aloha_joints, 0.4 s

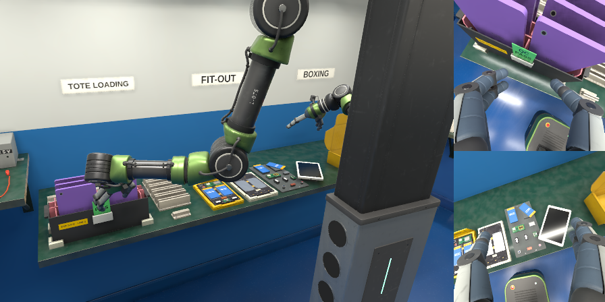R joints 15 -6 117 48 -79 73, 555 -242 1118, 65 -4 -76, -13 -99 -5, 126, tips 0 -75 146, 12 74 147, -12 74 147. L joints 69 9 81 53 -100 40, 388 603 986, 52 17 -84, 42 -91 8, 69, tips 0 44 145, 12 -42 147, -12 -42 147. Torso joints 831. Base. Camera -604 619 1542, 86 -36 -37, -37 -93 3
[1.196, 0.158, 1.407, 0.926, -1.746, 0.694, 0.54, 0.000, 0.044, 0.145, 0.012, -0.042, 0.147, -0.012, -0.042, 0.147, 0.255, -0.108, 2.047, 0.840, -1.384, 1.278, 1.00, 0.000, -0.075, 0.146, 0.012, 0.074, 0.147, -0.012, 0.074, 0.147, 0.831, 0.000, 0.000, 0.000]

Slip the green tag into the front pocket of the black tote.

[1.210, 0.049, 1.580, 0.946, -1.722, 0.787, 0.55, 0.000, 0.044, 0.145, 0.012, -0.042, 0.147, -0.012, -0.042, 0.146, 0.253, -0.106, 2.045, 0.839, -1.383, 1.278, 1.00, 0.000, -0.075, 0.146, 0.012, 0.074, 0.147, -0.012, 0.074, 0.147, 0.831, 0.000, 0.000, 0.000]
